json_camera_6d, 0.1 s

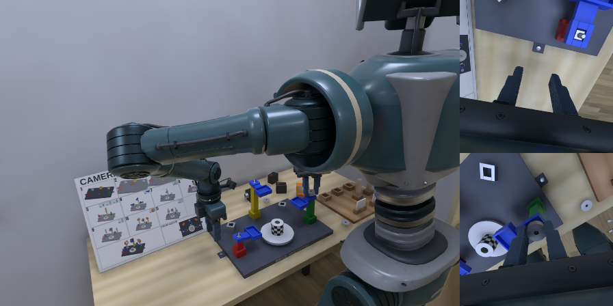R 277 130 953, 9 90 43, 99 -13 8, 25. L -50 242 851, 6 91 40, 48 33 -81, 40. Base. Camera 662, -6 -91 -40
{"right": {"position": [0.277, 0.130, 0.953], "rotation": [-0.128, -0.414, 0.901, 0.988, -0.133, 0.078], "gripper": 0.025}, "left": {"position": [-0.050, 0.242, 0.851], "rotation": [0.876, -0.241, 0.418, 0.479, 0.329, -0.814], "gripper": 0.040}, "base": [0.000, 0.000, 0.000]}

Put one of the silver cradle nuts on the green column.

{"right": {"position": [0.274, 0.132, 0.953], "rotation": [0.393, -0.419, 0.819, 0.916, 0.103, -0.388], "gripper": 0.000}, "left": {"position": [-0.050, 0.242, 0.851], "rotation": [0.876, -0.241, 0.418, 0.479, 0.329, -0.814], "gripper": 0.040}, "base": [0.000, 0.000, 0.000]}
